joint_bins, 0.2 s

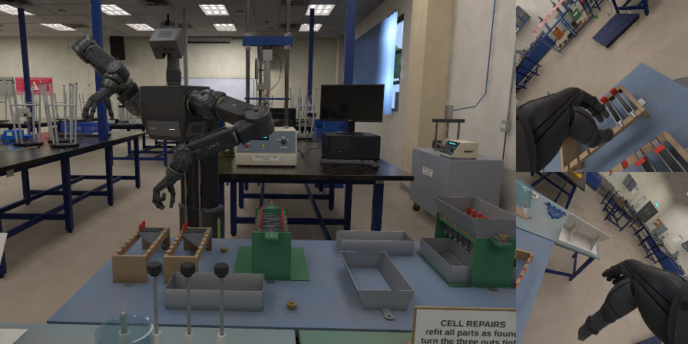R joints 143 23 -116 127 -89 66 -80, 410 -25 496, 0 0 -100, 100 0 0, 81, tips 13 -10 103, 18 89 104, 3 90 105, -11 90 102, -24 88 86. L joints 48 78 -80 125 71 -41 -12, 357 247 190, -9 12 -99, -51 85 15, 18, tips 12 -24 104, 20 -54 105, 6 -55 105, -8 -34 55, -18 -33 50. Torso joints 912. Base. Camera 1379 1298 562, -83 -53 -17, -54 84 1

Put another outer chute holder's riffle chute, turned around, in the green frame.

128 128 128 128 128 128 128 255 128 128 128 128 128 128 128 128 128 128 128 128 128 128 128 135 92 121 109 108 121 149 56 128 128 128 128 128 128 128 128 128 128 128 128 128 128 128 128 128 128 128
